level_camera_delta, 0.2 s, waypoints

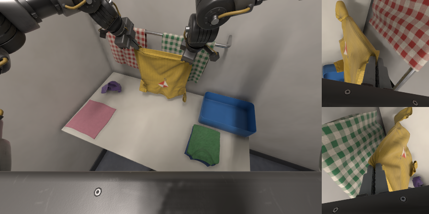R 124 325 494, 3 81 58, -40 54 -74, 3. L -122 325 589, 36 81 46, 19 -54 82, 3. Base. Head 0 56. Camera 759, 0 83 56, 100 0 0

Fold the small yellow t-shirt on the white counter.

R492520476498500501499 L490520476498500501498 B500500500
